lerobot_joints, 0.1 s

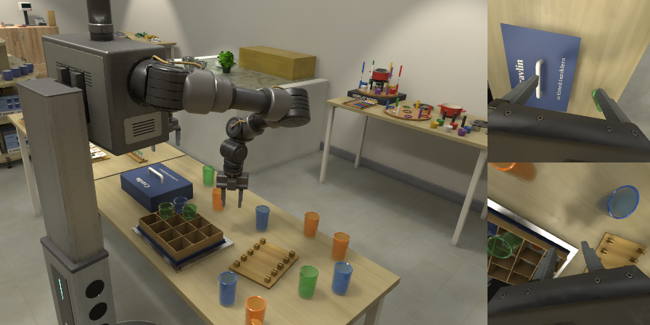R joints 79 26 -122 114 -59 -23 -45, 382 -201 935, 0 0 -100, 62 -78 0, 48. L joints 90 37 -123 108 -59 -9 -122, 460 282 995, 0 0 -100, 98 -18 0, 110. Torso joints 934. Base. Camera -519 -1025 1654, 69 59 -41, 67 -74 4
{"right_j1.pos": 79.0, "right_j2.pos": 26.4, "right_j3.pos": -122.0, "right_j4.pos": 114.1, "right_j5.pos": -59.0, "right_j6.pos": -23.5, "right_j7.pos": -44.6, "right_grip.pos": 43, "left_j1.pos": 90.4, "left_j2.pos": 37.0, "left_j3.pos": -122.8, "left_j4.pos": 108.1, "left_j5.pos": -58.5, "left_j6.pos": -9.4, "left_j7.pos": -121.8, "left_grip.pos": 100, "t1.pos": 933.7, "forward.pos": 0.0, "left.pos": 0.0, "turn_left.pos": 0.0}

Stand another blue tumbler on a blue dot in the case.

{"right_j1.pos": 79.5, "right_j2.pos": 28.0, "right_j3.pos": -121.7, "right_j4.pos": 110.3, "right_j5.pos": -57.7, "right_j6.pos": -20.8, "right_j7.pos": -49.9, "right_grip.pos": 69, "left_j1.pos": 90.4, "left_j2.pos": 36.9, "left_j3.pos": -122.8, "left_j4.pos": 108.0, "left_j5.pos": -58.6, "left_j6.pos": -9.3, "left_j7.pos": -121.7, "left_grip.pos": 100, "t1.pos": 933.7, "forward.pos": -0.1, "left.pos": 0.0, "turn_left.pos": 0.0}
